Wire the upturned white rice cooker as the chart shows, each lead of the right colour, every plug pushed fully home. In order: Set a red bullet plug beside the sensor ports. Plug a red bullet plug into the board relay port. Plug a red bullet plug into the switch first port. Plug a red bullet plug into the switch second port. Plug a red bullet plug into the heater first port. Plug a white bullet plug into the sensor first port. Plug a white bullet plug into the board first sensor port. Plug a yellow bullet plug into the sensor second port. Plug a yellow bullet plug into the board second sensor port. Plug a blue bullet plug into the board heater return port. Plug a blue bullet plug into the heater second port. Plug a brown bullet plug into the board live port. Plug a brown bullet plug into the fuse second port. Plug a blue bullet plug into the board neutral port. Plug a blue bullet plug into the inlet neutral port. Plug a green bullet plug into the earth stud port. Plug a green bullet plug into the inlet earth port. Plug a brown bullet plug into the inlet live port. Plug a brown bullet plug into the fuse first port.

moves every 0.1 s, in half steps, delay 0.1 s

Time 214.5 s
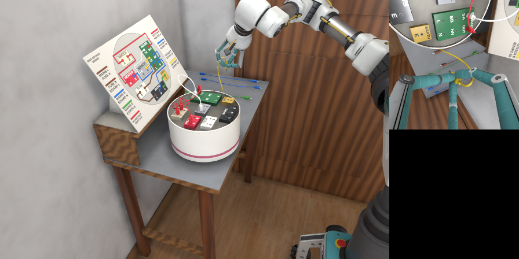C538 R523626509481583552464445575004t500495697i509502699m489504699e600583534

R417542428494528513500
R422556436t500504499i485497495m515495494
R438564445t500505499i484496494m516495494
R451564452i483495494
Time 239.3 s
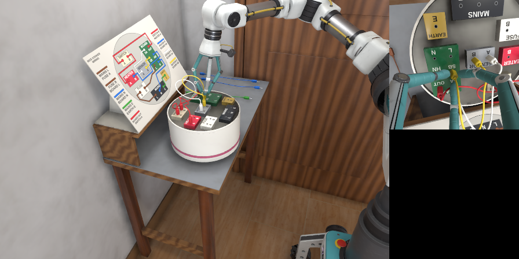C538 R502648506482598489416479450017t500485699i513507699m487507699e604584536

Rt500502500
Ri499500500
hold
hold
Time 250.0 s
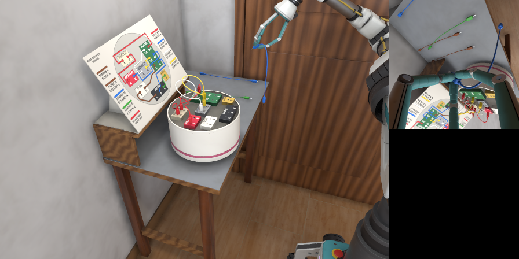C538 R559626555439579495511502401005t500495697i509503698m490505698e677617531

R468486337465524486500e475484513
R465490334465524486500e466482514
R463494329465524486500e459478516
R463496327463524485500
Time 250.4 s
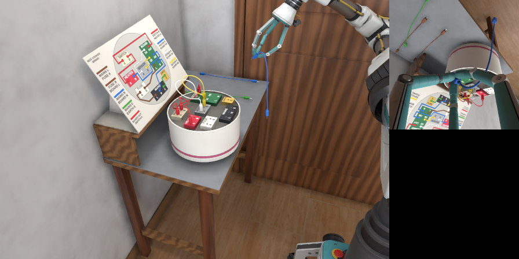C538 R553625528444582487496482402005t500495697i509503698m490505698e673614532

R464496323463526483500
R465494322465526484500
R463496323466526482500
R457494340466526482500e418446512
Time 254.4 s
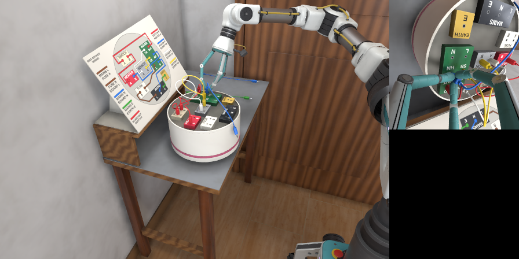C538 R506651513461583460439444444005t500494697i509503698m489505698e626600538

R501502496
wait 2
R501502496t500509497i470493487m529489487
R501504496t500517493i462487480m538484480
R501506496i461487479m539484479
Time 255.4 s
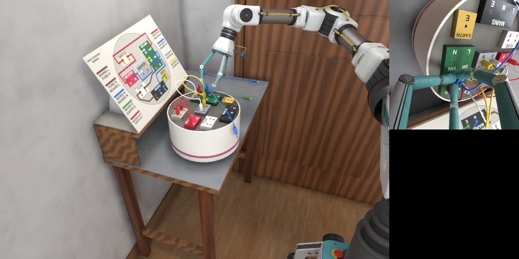C538 R506652514461583460439444444002t500498695i508504698m490506698e626601538

R499520496i459486478m541482478
Rt500513495i459485477m541482477
Rm540483479
Rt500512495i460486479
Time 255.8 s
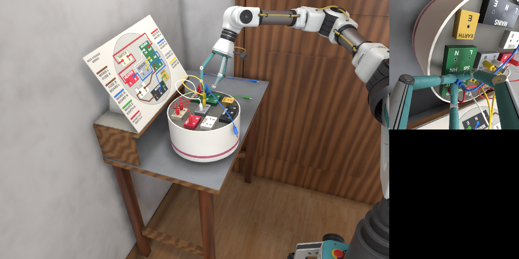C538 R506653514461583460439444444002t500499695i508504698m490506698e626601538

Rm540484478
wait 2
R500506494t500506498i479493491m521491491
R500502494t500499500i500500501m500500501
Ri501500500m499500500
R500500494t500498500i501501500m499500500
R500488494t500498500i501501499m499501499
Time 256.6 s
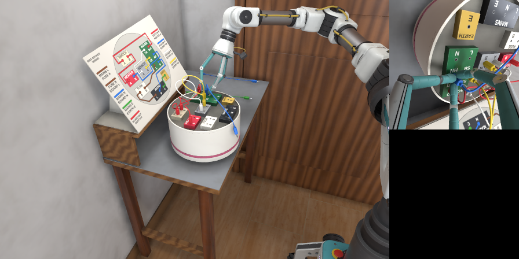C538 R506653514461583460439444444006t500497695i510505699m488506699e626601538

R499476496t500497501i501502500
R501464496t500491502i505504500m496503500
R503460497t500487503i505503501m496503501
R503468497t500489503i504502501m497502501
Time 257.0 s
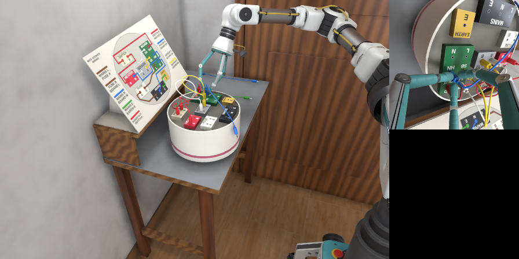C538 R506650513461583460439444444016t500489696i513508698m485508698e625601538

Rt500495502i502501501m500500501
Rm501500501
hold
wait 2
R509468505
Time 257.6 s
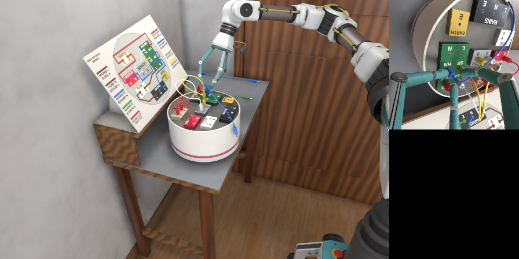C538 R506647513461583460439444444024t500482699i516509699m484509700e625600538

R516436510500502500500t500499500e507480498
R522390510501512496500e504464495
R527364494504526489500e497448491
R532374450506548481500
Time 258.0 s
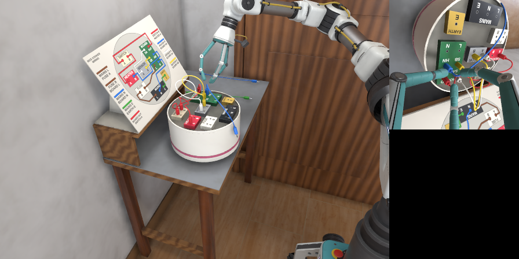C538 R507642515461583460439444444025t500481699i516509699m484509700e626597538

R536404400508568475500
R540448362511586474500
R542482345512596477500t500497500i503502500m497502500e477444482
R540506343512602483500t500492500i508505500m492504500e455430470
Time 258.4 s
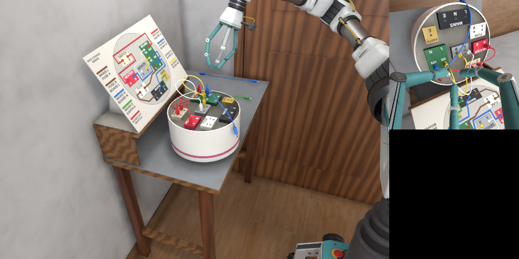C538 R512623507461588474420453462025t500481699i516509699m484509700e626588536

R538516344512606489500t500487500i512507500m488507500
R534520349514606496500t500484500i514508500m486508500
R531524352514606503500t500483500i515509500m485509500
R531526350515606511500t500483500i515509500m485509500e378392393
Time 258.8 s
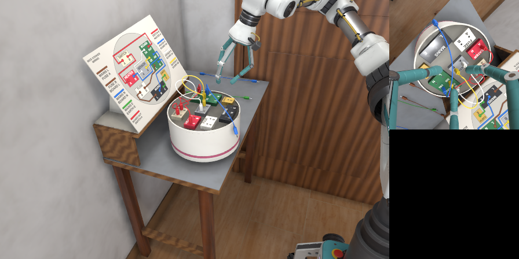C538 R520624480464593507409463517054t500466699i528516700m472516700e615575529

R533532346517604518500e370386361
R533554351518600523500e365398338
R530580367519590525500
R522602408515572524500
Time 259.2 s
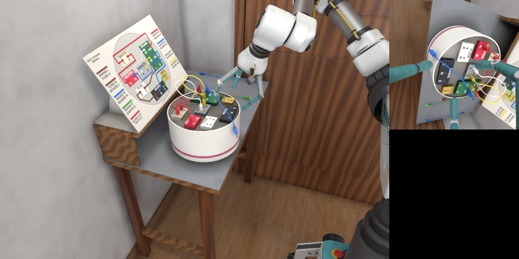C538 R525630457470588537436453560087t500450699i543525700m457525700e593555507

R514608452512552521500
R511598485506532515500
R509578499
R506548500
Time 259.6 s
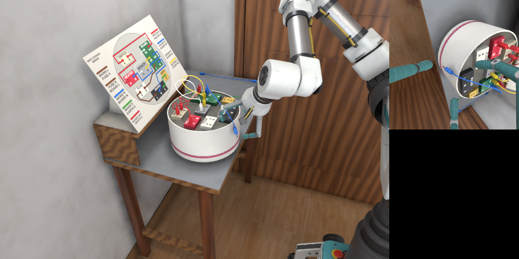C538 R528644446476581553464442573088t500449699i543525700m457525700e576553488

hold
hold
hold
hold
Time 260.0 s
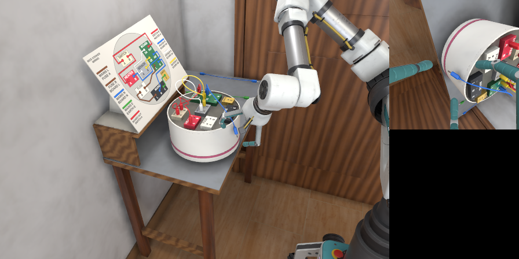C538 R529653447476581554469441574088t500449699i543525700m457525700e573555487

R501504511492490493500t500503500i498498500m502498500
R501512528484480486500t500509500i493496500m507496500
R504518546472468478500t500512500i490494500m510494500
R506522557463456473500t500512500i490494500m510494500e589564644
R508524564457448471500t500512500i490494500m511494500
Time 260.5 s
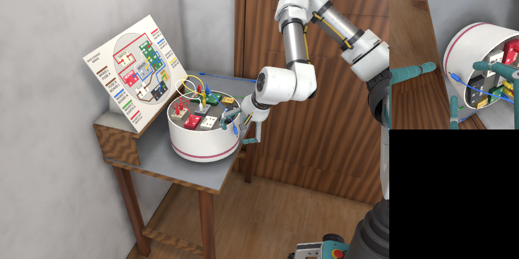C538 R529655450477586546458449575072t500458699i537521700m463521700e577559497

R505526565456446475500t500512500i489494500m511494500
R500532557464456482500t500512500i489494500m511494500
R494536544477470488500t500511500i489494500m511493500
R492534525t500501500i498499499m503498499
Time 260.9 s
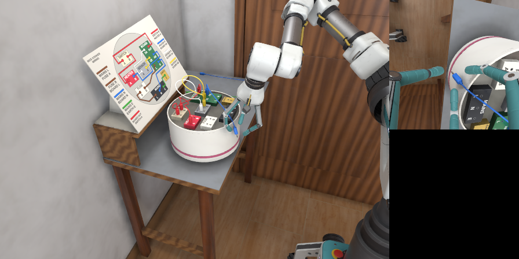C538 R530660459482597517432475569040t500474699i523514700m477514700e594572520

R492526510t500506498i492495497m509495497
R495516503500498500500t500504500i496498500m504498500
R496508499t500510501i492495501m508495501
R498504499t500498501i501501501m499501501
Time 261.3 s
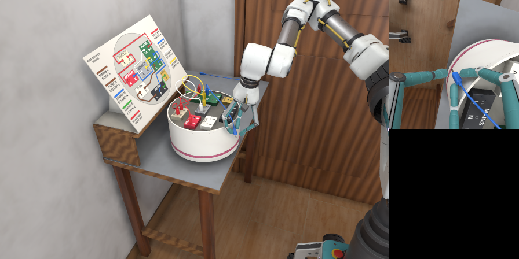C538 R529665462484598511426480565021t500482698i515508698m486508698e597578524

Rt500506498i491495497m510495497
Rt500513495i483490493m517491493
R503498497t500518494i479488492m521489491
R503498497t500511496
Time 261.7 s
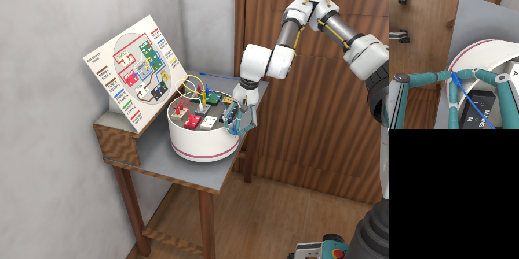C538 R528666462483598511427480565008t500491697i511504698m491502698e597578524

Rt500508497m520493492
R501494498i480491492
R501490498
R501474496
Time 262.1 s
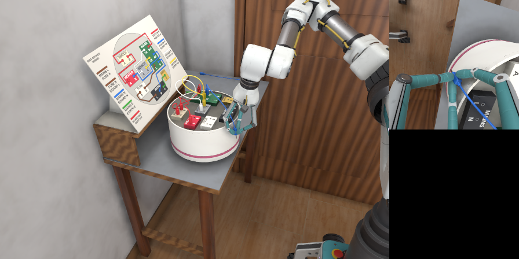C538 R529666462483598511426480565005t500493696i510504698m491501698e597578524

R504458495
R504440495e518474498
R503434497e518470496
R501450496
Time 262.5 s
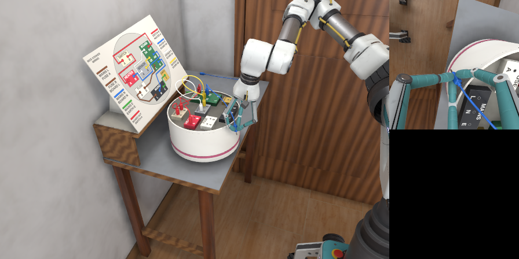C538 R529661462483598511426480565005t500493696i510504698m491501698e598576523

R501472496
R501490496i480492492m520494492
hold
Ri479492492
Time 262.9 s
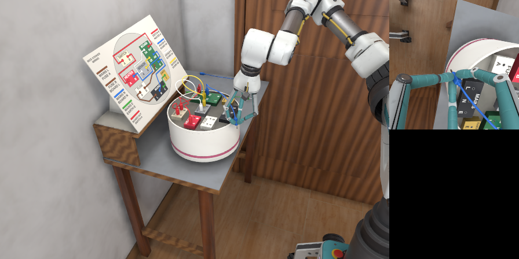C538 R529655462483598511427480565005t500493696i510504698m491501698e599573523

Rm521495492
R503482497t500507498i481493492m520495493
R503456497t500506498m519496493
R499416502506504502500
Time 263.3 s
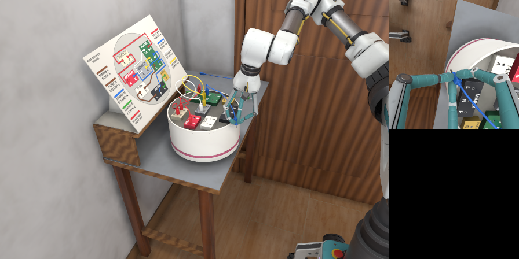C538 R529654462483598511426480565005t500494696i510504698m491502698e600572523

R489382507513510504500t500505499e511444474
R464370513521514507500i482493493m519496493e494432456
R431380517527518509500e466434438
R396410520530520510500i482494493m519497493e438448426
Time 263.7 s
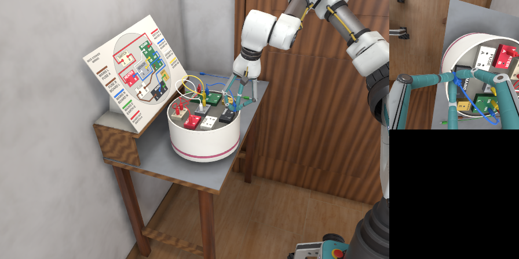C538 R528641463482597515429476566005t500493697i510504698m491502698e601565519

R366444520532522511500e414466418
R356486519530520512500e402490421
R361530517525516513500t500504498m518497493e403514431
R392568512518510510500e420534456
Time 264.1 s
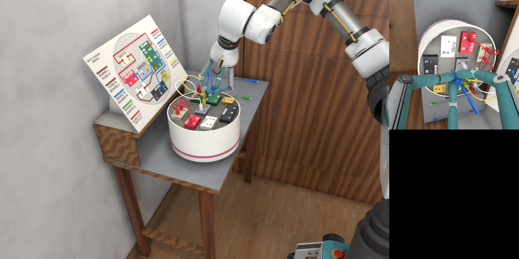C538 R507627469480592535439460569005t500494697i510505698m491502698e588557505

R437590506e443542481
R476592502
R496578499503500503500
R503554499t500504499i481494493
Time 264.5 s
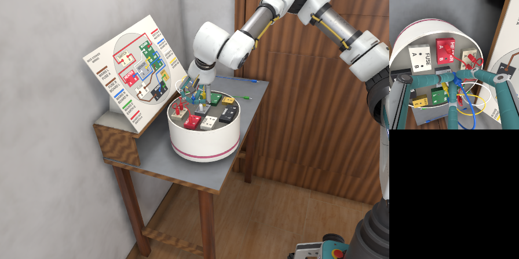C538 R493639471479588543444453568005t500494696i510504698m491502698e577562499

Rm519498494
Rt500507498i484492494m517493494
Ri483492494
hold
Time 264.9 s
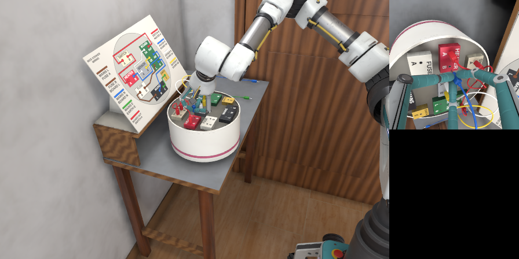C538 R493646471478587544445452568005t500494697i510505699m491502698e575565500

hold
R501498498t500508497i482492493m518494493
R501498498
R500502500498500499500
R499506504
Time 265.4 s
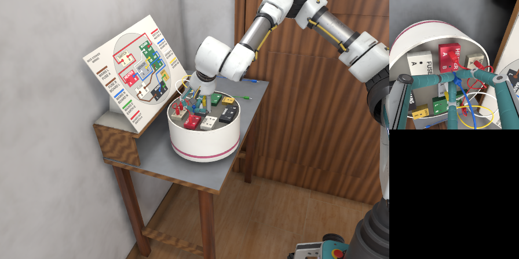C538 R493646471478587544445452568005t500494697i510504699m491501698e575565500

R499510504
R499512502
R500512500
R501510498
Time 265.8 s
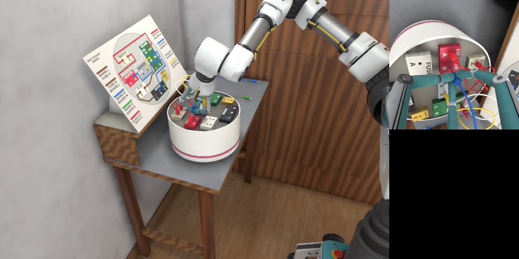C538 R493648472478588543444453569005t500494697i510505699m491501698e575567501

R501510498
R501510498
R501510498
R501510498
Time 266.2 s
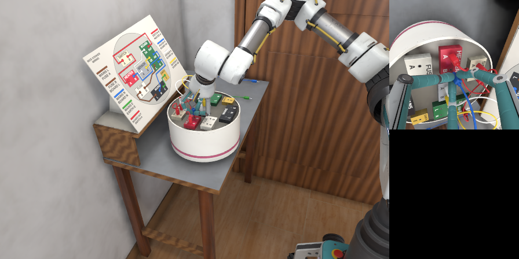C538 R493650472478588543444453569005t500494697i510505699m491501698e575568501

hold
hold
hold
R500502500t500509497i480489491m521492491
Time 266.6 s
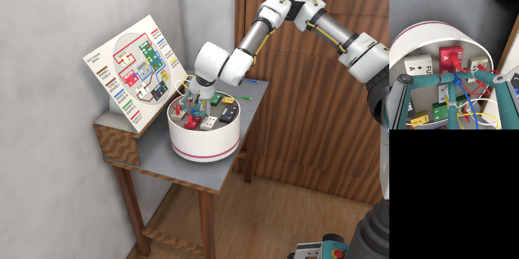C538 R492651472478588543445453568005t500495696i510505699m491501698e574568502

R499502502t500515494i472484487m528488487
R499504502t500516494i471484486m529487486
R499506502t500515494i472484486
R499508502501500498500i473485487m528488487
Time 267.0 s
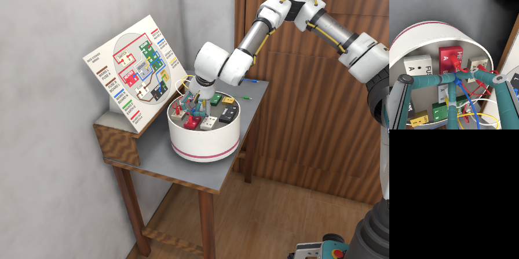C538 R492651472478588543444453568003t500496696i510505699m491501698e574568502

Rt500514494
R499508504t500513495m527489488
hold
Rt500514495m528488487
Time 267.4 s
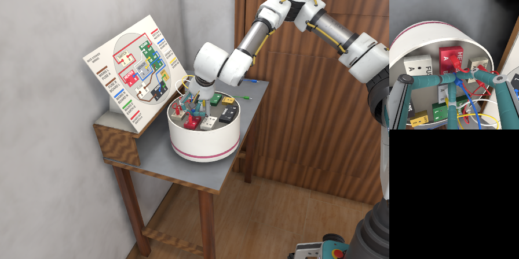C538 R492651473479588543444453568003t500496696i510505699m491501698e574568502

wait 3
R499508502
R499510502
R499512502
R499514502
R501516504
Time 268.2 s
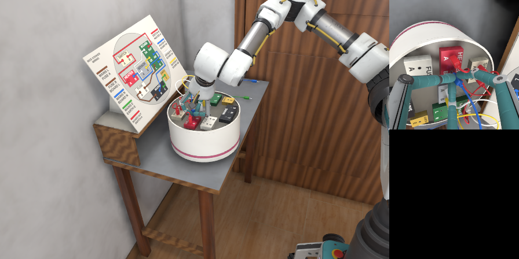C538 R492651473479588543444453568003t500497696i510506699m491501698e574569502

Rt500512495i474485487m527489487
hold
hold
Rt500514495i472483486m529488486
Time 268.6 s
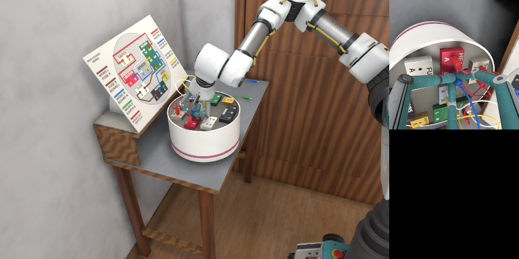C538 R493652472478588543444453568003t500497695i509506699m491500698e574569502

Rt500515494i471482485m530487485
hold
R499508504t500512495i473484487m527489487
R499504502t500502500i486491494m514497495
R499502502t500490503i500500499m499506500
Rt500486505i506503501m494509502
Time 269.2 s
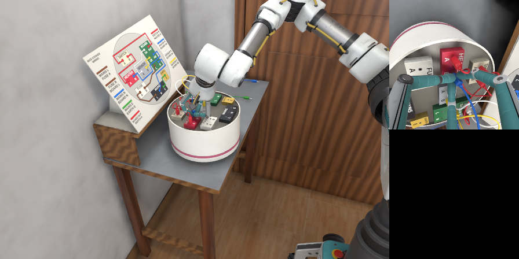C538 R492652472479588543444453568003t500496695i509506699m491500698e574569502

R502494501498500499500t500486504i506503501m494510502
R503478499496500499500t500494501i505503501m495508501e509490503
R503466499491498497500i502501500m498502500e513490506
R499460502483498494500t500501500m500499500e520492515
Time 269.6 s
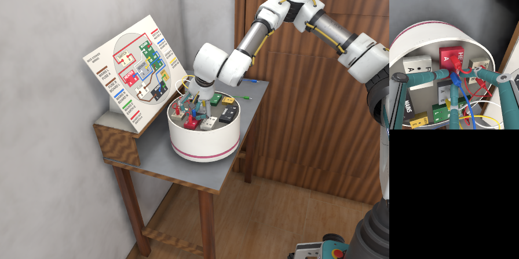C538 R492652473479588542444454569024t500481700i515509699m485510700e575569502

R496466505475496492500i499499500
R497472508470496490500
R498480506470496490500t500504500i496498500m504498500
R499486504472496490500t500509497i490494496m510494496
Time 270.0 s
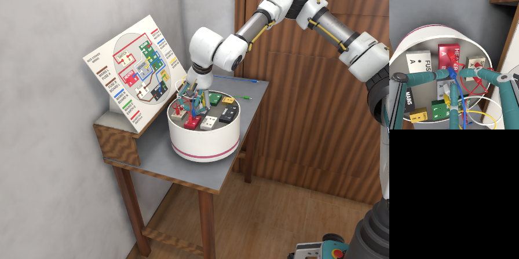C538 R492646473482593531441465573023t500482700i515509699m485509700e578568505

R499494502479498493500t500502500i499499500m502499500
Rt500503501i498499501m502498501
R501500498494500498500
R501502496t500505500i497498500m503498500
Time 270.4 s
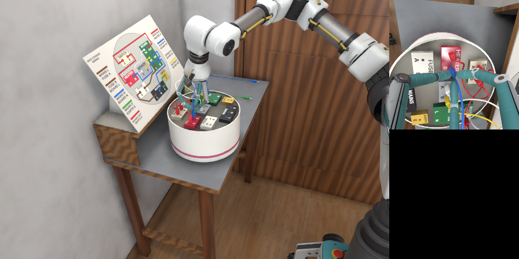C538 R492645473486597518439478576012t500487699i511506699m489506699e580570508

R501506498t500506500i496498500m505498500
R501512498t500505500i496498500m504498500
R501516498t500505500i496498500m504498500
R503522499t500508497i491494496m510494496
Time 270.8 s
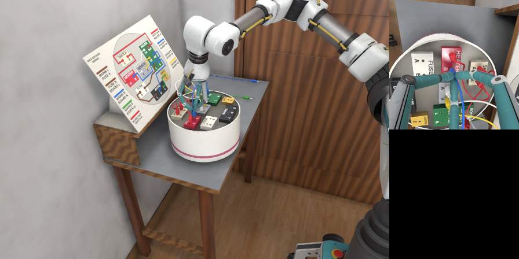C538 R492646473486598516438479576003t500494700i508505700m493505700e580571509

R502524501i490494496
R500524500m511493496
R499522502t500506498m510493496
hold
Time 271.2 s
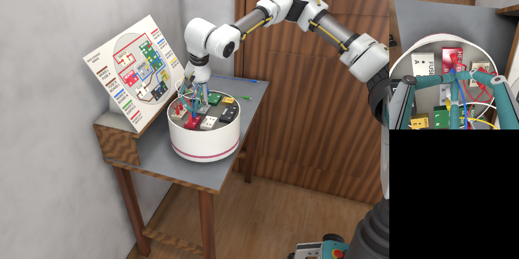C538 R492648473486598516438478576000t500496699i507504699m494505700e579572509

R500514500
hold
R500510500t500505499i491495497m509494497
R500504500t500499499i496498498m503497498
R500498500t500493501i502501500m497500500
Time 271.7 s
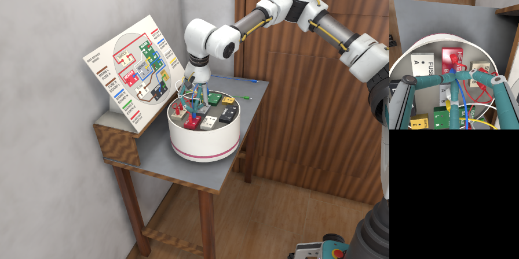C538 R492648473486598517438478576000t500496699i507504699m494505700e579572509

R500492500t500486501i508505500m491505500
R501486498t500484501i510506500m489506500
R501478496m492505500
R503480497t500498500i502501500m497501500
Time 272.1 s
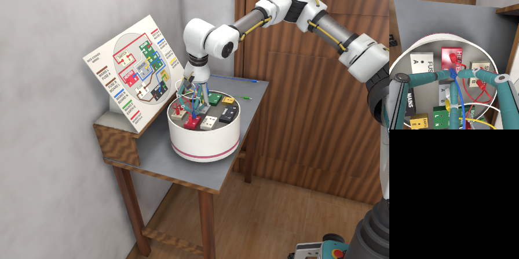C538 R492647473487598516438479576021t500482699i514508699m486508699e579572509

hold
Rt500502500m501500500
Rm501500500
hold
hold
